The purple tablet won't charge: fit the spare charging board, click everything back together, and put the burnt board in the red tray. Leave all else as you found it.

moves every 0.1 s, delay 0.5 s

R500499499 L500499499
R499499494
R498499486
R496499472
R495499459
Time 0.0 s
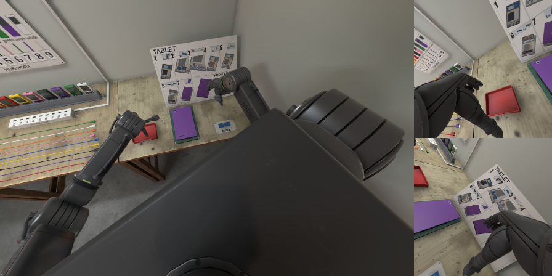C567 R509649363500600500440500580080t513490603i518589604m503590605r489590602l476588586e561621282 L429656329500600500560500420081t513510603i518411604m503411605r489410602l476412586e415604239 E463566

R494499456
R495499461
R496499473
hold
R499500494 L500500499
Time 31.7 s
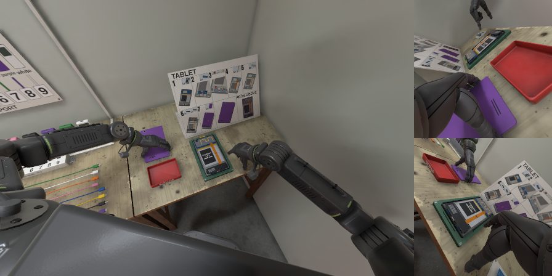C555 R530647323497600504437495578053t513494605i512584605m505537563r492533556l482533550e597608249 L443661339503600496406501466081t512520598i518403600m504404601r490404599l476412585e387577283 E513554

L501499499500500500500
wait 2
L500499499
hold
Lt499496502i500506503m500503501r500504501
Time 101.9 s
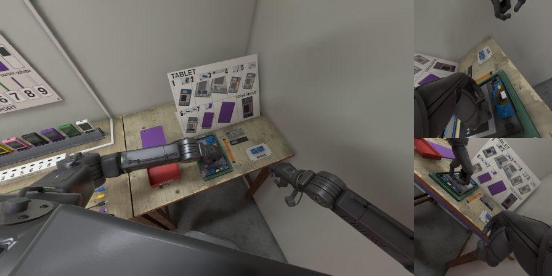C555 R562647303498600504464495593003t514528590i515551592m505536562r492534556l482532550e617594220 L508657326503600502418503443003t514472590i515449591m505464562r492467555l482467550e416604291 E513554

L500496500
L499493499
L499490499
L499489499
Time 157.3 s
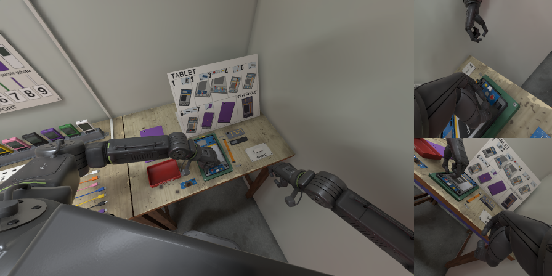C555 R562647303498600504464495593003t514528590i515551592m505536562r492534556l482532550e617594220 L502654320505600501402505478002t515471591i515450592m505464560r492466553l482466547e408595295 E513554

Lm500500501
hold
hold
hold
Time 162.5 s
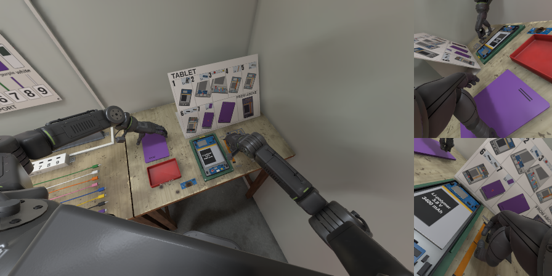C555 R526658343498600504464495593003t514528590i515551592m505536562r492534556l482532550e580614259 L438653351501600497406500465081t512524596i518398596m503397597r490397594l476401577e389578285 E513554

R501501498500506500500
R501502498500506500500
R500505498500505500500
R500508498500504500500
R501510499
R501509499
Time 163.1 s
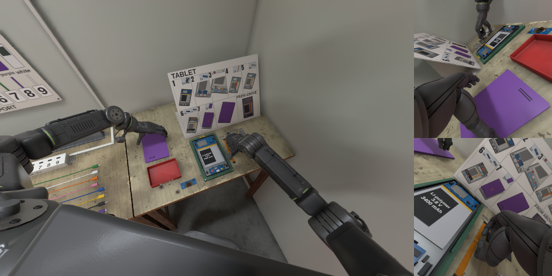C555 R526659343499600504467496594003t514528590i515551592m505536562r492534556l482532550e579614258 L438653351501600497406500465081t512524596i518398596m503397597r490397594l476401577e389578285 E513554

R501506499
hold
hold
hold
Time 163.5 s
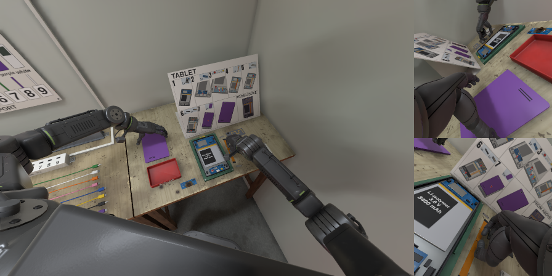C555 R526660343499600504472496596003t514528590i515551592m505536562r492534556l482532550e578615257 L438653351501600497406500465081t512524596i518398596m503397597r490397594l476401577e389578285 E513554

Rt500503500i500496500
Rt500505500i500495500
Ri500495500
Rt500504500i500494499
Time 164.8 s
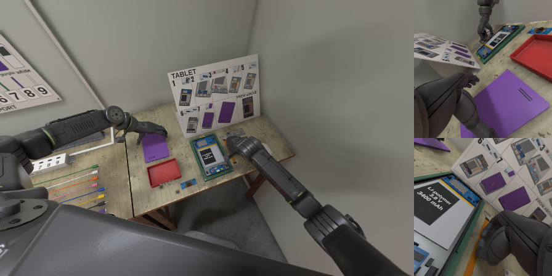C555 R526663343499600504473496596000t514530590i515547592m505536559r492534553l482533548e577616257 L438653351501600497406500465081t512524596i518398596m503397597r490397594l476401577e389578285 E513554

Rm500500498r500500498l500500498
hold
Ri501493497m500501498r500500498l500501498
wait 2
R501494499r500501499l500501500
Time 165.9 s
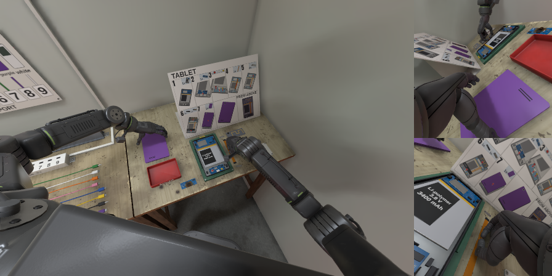C555 R526663343499600504473496596000t514530590i515546592m505537553r492534548l482534543e577616257 L438653351501600497406500465081t512524596i518398596m503397597r490397594l476401577e389578285 E513554

R462499484
R472508488500497500500
R485508493
hold
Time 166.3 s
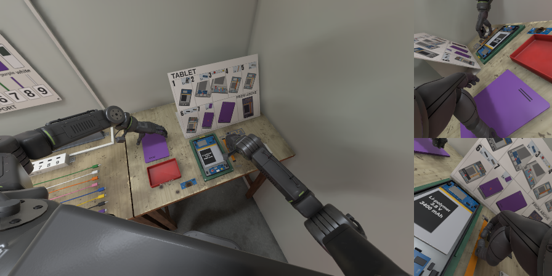C555 R524657342499600504472496596000t514530590i515546592m505537553r492535548l482535543e577615258 L438653351501600497406500465081t512524596i518398596m503397597r490397594l476401577e389578285 E513554

hold
hold
hold
hold
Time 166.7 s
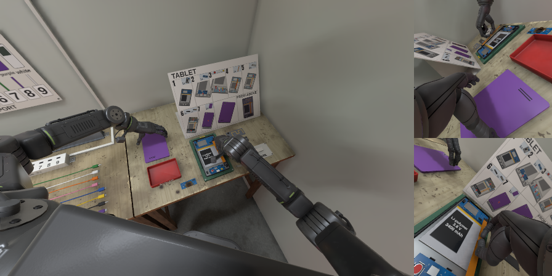C555 R512655337499600504468496595000t514530590i515546592m505538553r491535547l482535543e571617258 L439653351501600497406500465081t512524596i518398596m503397597r490397594l476401577e389578285 E513554

hold
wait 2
R501500499500500501500
R501500499500501502500
R501501499500502503500
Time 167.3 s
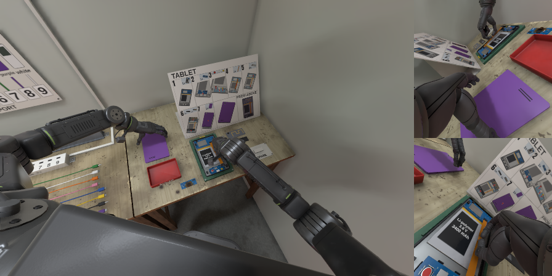C555 R510656337499600504468496595000t514530590i515546592m505538553r491535547l482535543e571617258 L439653351501600497406500465081t512524596i518398596m503397597r490397594l476401577e389578285 E513554

R501501498499503503500
R500501498499503503500
R500500499500503503500
R501500499500502503500
R501501499500502503500
R501502499
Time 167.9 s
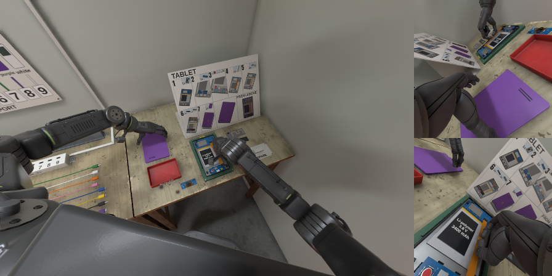C555 R511657337497600504469495595000t514530590i515546592m505538553r491535547l482535543e571617258 L439653351501600497406500465081t512524596i518398596m503397597r490397594l476401577e389578285 E513554

R501503499
R501503499500501501500
R501502498
hold
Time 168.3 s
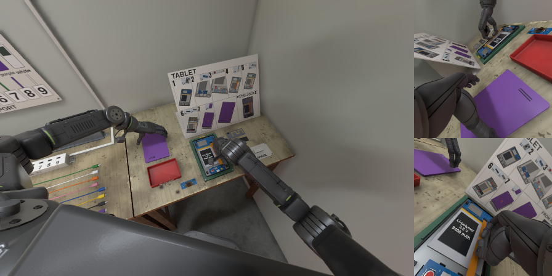C555 R510657337493600503472495596000t514530590i515546592m505538553r491535547l482535543e571618257 L439653351501600497406500465081t512524596i518398596m503397597r490397594l476401577e389578285 E513554

hold
R501503498
R501505498
R501507498
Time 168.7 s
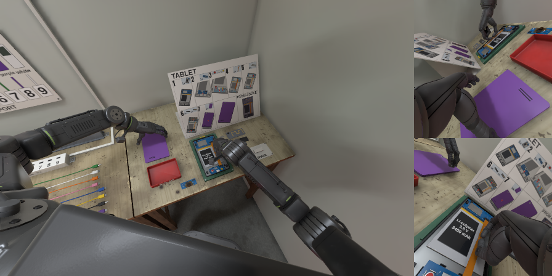C555 R510658337492600503473494596000t514530590i515547592m505538553r491535547l482535543e571618256 L439653351501600497406500465081t512524596i518398596m503397597r490397594l476401577e389578285 E513554

R501509498
R501509498t502507497
hold
hold
hold
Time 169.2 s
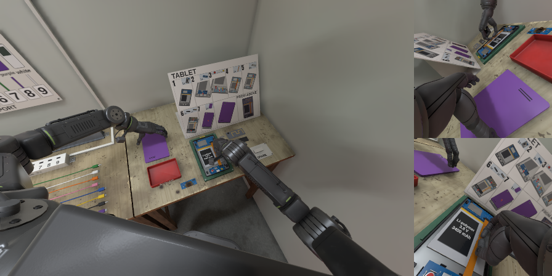C555 R510658337492600504474494596000t514530590i515547592m505538553r491535547l482535543e571619256 L439653351501600498406500465081t512524596i518398596m503397597r490397594l476401577e389578285 E513554

R501503498
R501500498t501505499i501494498
R501499498t500502499i500498499
Rt500499500i500501500
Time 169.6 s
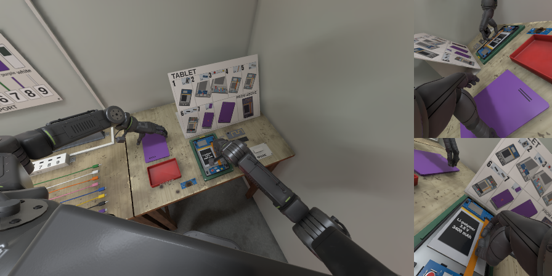C555 R510659337491600504474494596000t514530589i515547592m505538553r491535547l482535543e570619256 L439653351501600498406500465081t512524596i518398596m503397597r490397594l476401577e389578285 E513554

Rt500498500
Ri500502500
hold
R500499499t500500499
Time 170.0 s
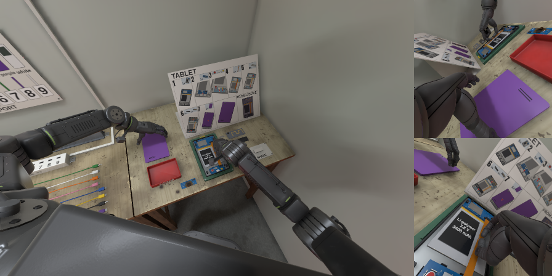C555 R510659337492600504474494596000t514531590i515547592m505538553r491535547l482535543e570619256 L439653351501600497406500465081t512524596i518398596m503397597r490397594l476401577e389578285 E513554

R500495499t500501500
R500491499
R501491499t500500501i499502500m500499502r500500501l500500501
Rt500499501m500499505r500500503
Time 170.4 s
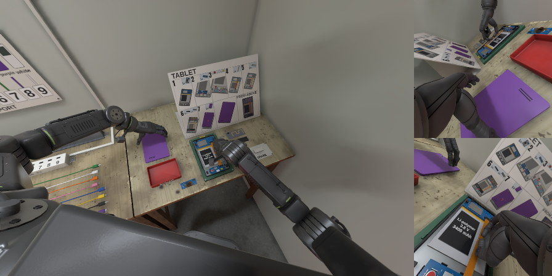C555 R510659337492600503474495596002t514529590i515549592m505538553r491535547l482535543e570619256 L439653351501600498406500465081t512524596i518398596m503397597r490397594l476401577e389578285 E513554

Ri500501500m500498506r500499503l500498505
Rm500499506r500499505l500499503
Rt500499500m500500504
Rm500501503r500500503l500500501
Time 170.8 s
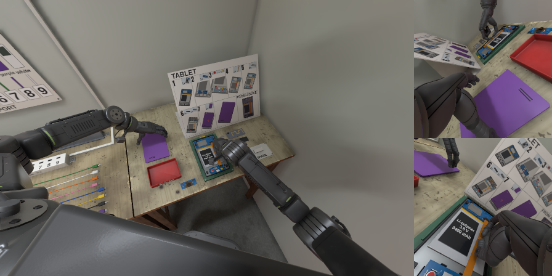C555 R510657337492600503474494596001t514530589i515549592m505538553r491535547l482535543e570619256 L439653351501600497406500465081t512524596i518398596m503397597r490397594l476401577e389578285 E513554

R501497503m500500502l500500501
R504492510500499499500r500500502
R509489523501497498500m500500501l501499502
R515490539501496497500l501499502
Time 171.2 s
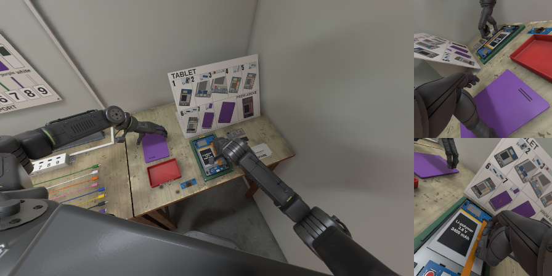C555 R510656337492600503474495596002t514529590i515551592m505536560r491534552l481534547e571618256 L439653351501600497406500465081t512524596i518398596m503397597r490397594l476401577e389578285 E513554

R519495552501495496500
R522501558501494496500
R519508551501494496500
R514515535
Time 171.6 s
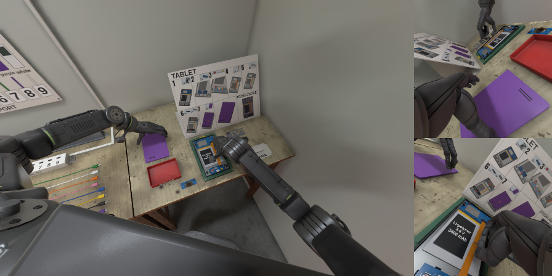C555 R511655339492600503473495596003t514528590i515551592m505536562r491534554l481534548e571618257 L439653351501600498406500465081t512524596i518398596m503397597r490397594l476401577e389578285 E513554

R508516519
R504511507
hold
hold
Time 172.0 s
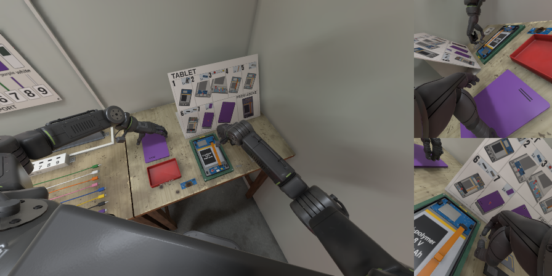C555 R518655357497600503466496594003t514528590i515551592m505536562r491534555l482533550e568609271 L439653351501600497406500465081t512524596i518398596m503397597r490397594l476401577e389578285 E513554

R501500499501500500500
hold
hold
hold
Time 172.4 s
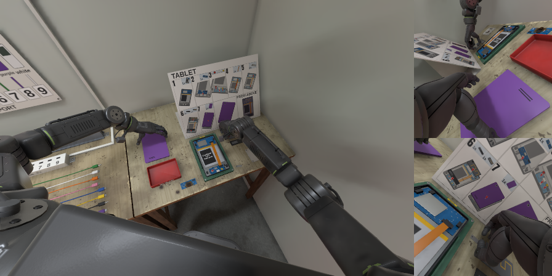C555 R520659362498600503464496593003t514528590i515551592m505536562r491534555l482533550e565607274 L439653351501600498406500465081t512524596i518398596m503397597r490397594l476401577e389578284 E513554

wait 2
R501503499500502500500
R501506499500504500500
R501510499
R501512499
R501510499
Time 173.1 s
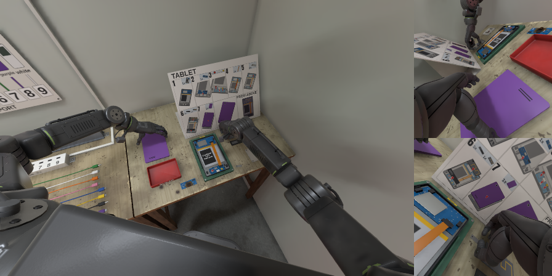C555 R520659363498600504464495593003t514528590i515551592m505536562r491534555l482533550e565607274 L439653351501600497406500465081t512524596i518398596m503397597r490397594l476401577e389578285 E513554

hold
hold
hold
Rt500503499i500497499m500500499
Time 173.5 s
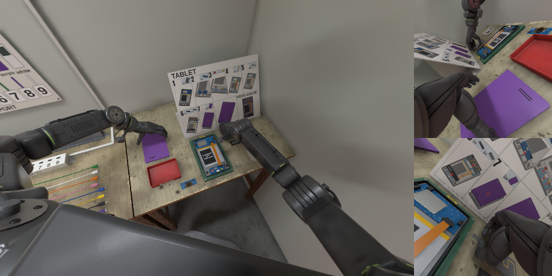C555 R520662363498600504468495594003t514528590i515551592m505536562r491534555l482533550e564608273 L439653351501600497406500465081t512524596i518398596m503397597r490397594l476401577e389578285 E513554

Rt501505498i501495498m500500497r500500497l501500498
Rt501505498i501495498
Rt501504499i501496499m500500497
Rm500500497r500500498l501500498
Rr500500498
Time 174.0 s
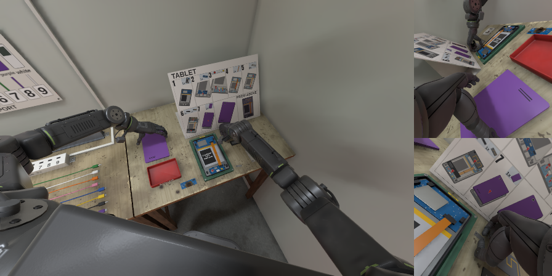C555 R520663363498600504468495595002t514528590i515551591m505536562r491534555l482533550e563608274 L439653351501600497406500465081t512524596i518398596m503397597r490397594l476401577e389578285 E513554

Rt500504499i500495498m500500497r500500498l500500498
Rr500500498l500500498
hold
R501499499t501505498m500500498r500500498l500501498
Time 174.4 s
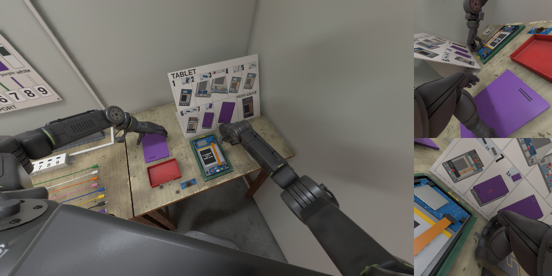C555 R520664363498600504468495595000t515530589i516549591m505537559r491534553l483533548e563608273 L439653351501600497406500465081t512524596i518398596m503397597r490397594l476401577e389578285 E513554

R501497499
R500494499
R500492499m500501499r500501498l500501499
R500492498
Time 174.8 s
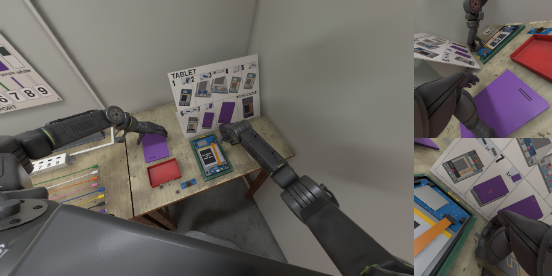C555 R520664363498600504468495595000t514531589i515548591m505537555r492534550l482533545e563608274 L439653351501600497406500465081t512524596i518398596m503397597r490397594l476401577e389578285 E513554

hold
hold
hold
R501499499
hold
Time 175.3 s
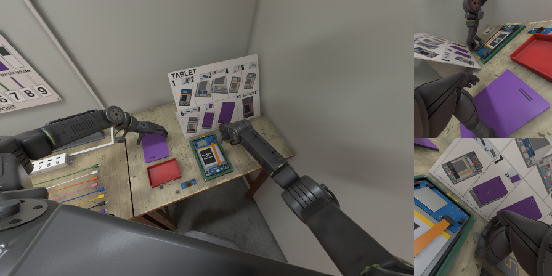C555 R520662363498600504468495595000t515531590i515548591m505537553r492534548l482534543e564608273 L439653351501600497406500465081t512524596i518398596m503397597r490397594l476401577e389578285 E513554

R501498499
R500493498
R497486496
R489481490500499500500e504499500
R480479483e503502497
R471486476500498499500
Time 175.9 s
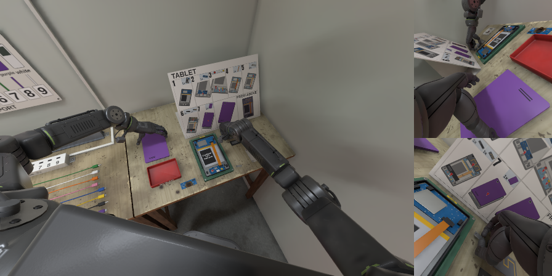C555 R520661363498600504468495595000t515531590i515548591m505538553r492535547l482534543e564608273 L439653351501600497406500465081t512524596i518398596m503397597r490397594l476401577e389578285 E513554

R467494473500497500500
R472503477
R481508484
R491508491
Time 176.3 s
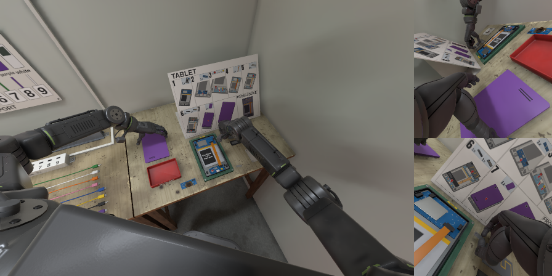C555 R517656360498600504467495594000t515531590i515548591m505538553r492535547l482534543e565608273 L438653351501600497406500465081t512524596i518398596m503397597r490397594l476401577e389578285 E513554

hold
hold
hold
hold
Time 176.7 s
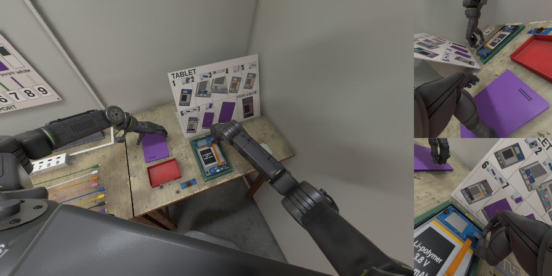C555 R508656353498600505465495593000t515531590i515548591m505538553r492535547l482534543e563611270 L439653351501600497406500465081t512524596i518398596m503397597r490397594l476401577e389578285 E513554

hold
hold
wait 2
R501499499500499500500
R501500499500498500500
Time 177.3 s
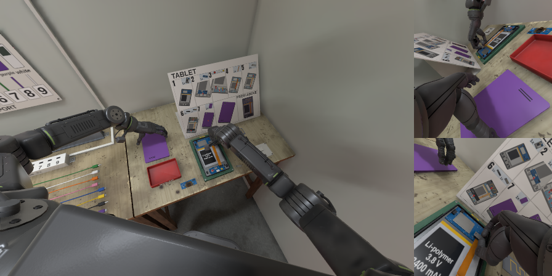C555 R506657352498600504465495593000t515531590i515548591m505538553r492535547l482534543e562611269 L439653351501600497406500465081t512524596i518398596m503397597r490397594l476401577e389578285 E513554

R501501499
R501502499500498500500
R500502499
Rt500504498i501496498r500501500l500501500
Rt500501499i500499499l500501500
Rt500499500i500501500r500499500l500499500
Rt500498500i500502500r500499500l500499500
R501499499t500497500i500503500
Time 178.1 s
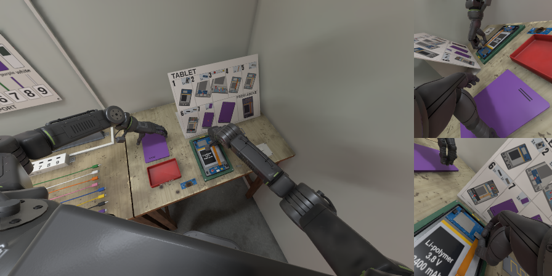C555 R506658352498600504463496593000t515531590i515548591m505538553r492535547l482534543e563611270 L439653351501600497406500465081t512524596i518398596m503397597r490397594l476401577e389578285 E513554

Rt500497500i499503500m500499503r500500502l500500501
Rm500499506r500499505l501499504
Rt500498501m500499506r500500504
Rm500500505r500500503
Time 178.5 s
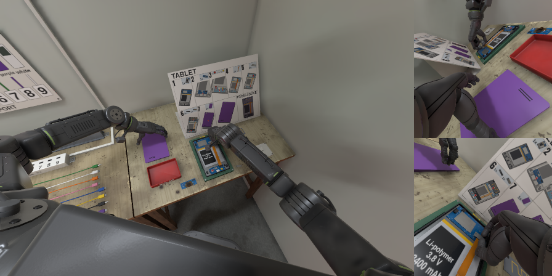C555 R506658352498600504462496592000t514530590i515548591m505538553r492535547l482535543e563611270 L439653351501600497406500465081t512524596i518398596m503397597r490397594l476401577e389578285 E513554

Rm500500504r500500502
Ri500501500m500500502l500500501
R501497499m500500502r500500502l500500501
R501496499l500500501
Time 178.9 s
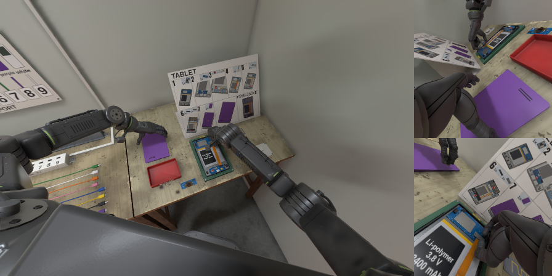C555 R506658352498600504462496592004t514527590i515552591m505537556r492534549l482534544e563611270 L439653351501600497406500465081t512524596i518398596m503397597r490397594l476401577e389578285 E513554

R501496499r500500502l500500501
Rl500500501
Rl500500501
Rl500500501
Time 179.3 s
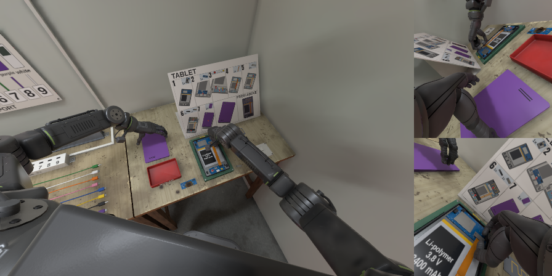C555 R506658352498600504462496592006t514526591i515553591m505536561r492534553l482533547e563611270 L439653351501600497406500465081t512524596i518398596m503397597r490397594l476401577e389578285 E513554

Rl500500501
hold
R499499498t500504500i500496501
R498499497501502500500
R497499497t500504500i500495500
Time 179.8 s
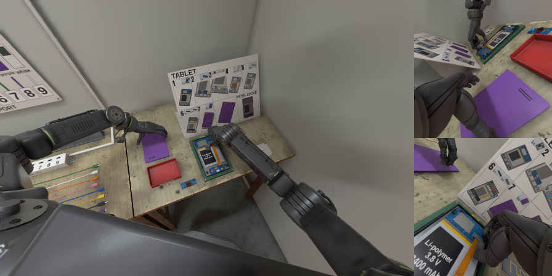C555 R507657352498600504462496592006t514526591i515553591m505536562r492534555l482533549e563611270 L439653351501600497406500465081t512524596i518398596m503397597r490397594l476401577e389578285 E513554

Rt500503500i501494500
R499499499500501500500i501494500
Rt500503500i501495500
R501501499t500503500i500496499
R501504499t500504500
R501506498t500504499
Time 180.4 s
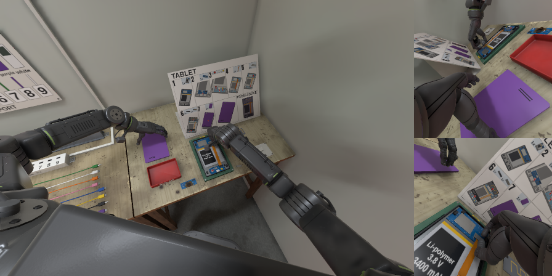C555 R506657352498600505464495593000t514530591i515549592m505536562r492534555l482533549e562611269 L439653351501600497406500465081t512524596i518398596m503397597r490397594l476401577e389578285 E513554

R500508498t500501499i500498499
R501508498t501503498i501496498m500500498r500500499l501500499
Rt501505497i501493497m500500497r500500497l501500498
R501507498t501506497i501493497
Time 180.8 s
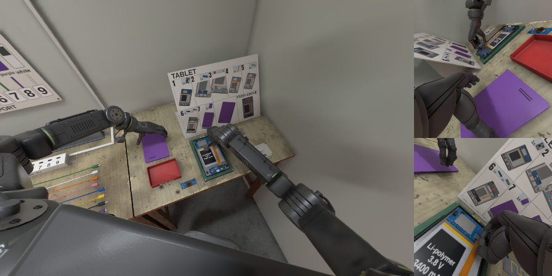C555 R506658352498600504464495593000t514533591i516543592m505536562r492534555l482533549e562612269 L439653351501600497406500465081t512524596i518398596m503397597r490397594l476401577e389578285 E513554

Rm500500497l500500498
R501504499m500500497r500500498l500500498
R501500499r500500498
R501495499t501505498i499495498 L500499500
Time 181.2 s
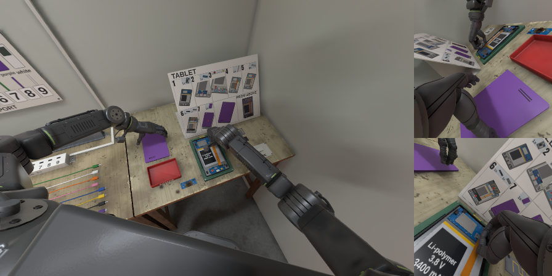C555 R505659353498600505464495593000t514534590i516543590m505536561r492534555l482533549e561612270 L438653351501600498406500465081t512524596i518398596m503397597r490397594l476401577e389578285 E513554

R501491499t501501500i499499500m500500502r500500501l500500501
R500490499t500498501i498505501m500500505l500500503
R501492498t500496501i497508501
Rr500500502
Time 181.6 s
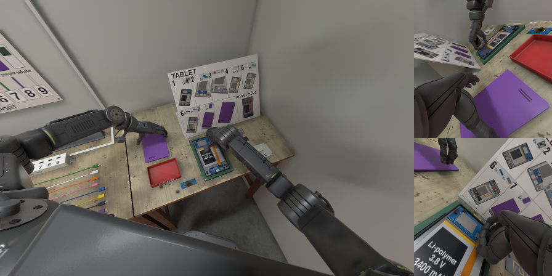C555 R505659352498600505464495593000t514534589i518541590m505536557r492534551l482533546e561612270 L438653351501600498406500465081t512524596i518398596m503397597r490397594l476401577e389578285 E513554

Rl500500502
hold
Rr500500502
R500499499
